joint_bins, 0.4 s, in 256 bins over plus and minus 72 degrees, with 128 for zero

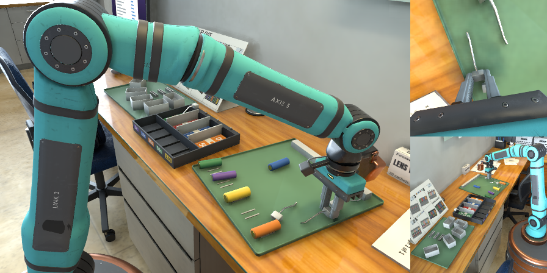R joints 15 10 106 0 64 -15, 700 -167 24, 0 0 -100, 0 100 0, 23. Camera 198 -577 561, 34 80 -50, 92 -39 0

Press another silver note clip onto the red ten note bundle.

127 126 124 128 134 129 1
